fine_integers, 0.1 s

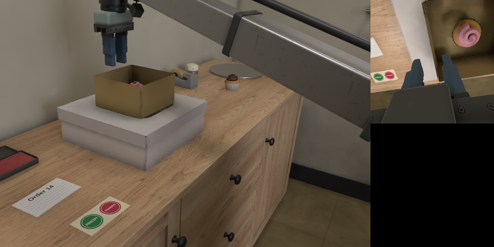R 831 579 252, 0 0 -100, 71 -71 0, 32. Camera -84 624 467, 89 -23 -40, -24 -97 4
83090,57921,25166,28998,12040,-7,3214

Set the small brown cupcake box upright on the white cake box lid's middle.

83090,57920,27623,28996,12036,-32,3214
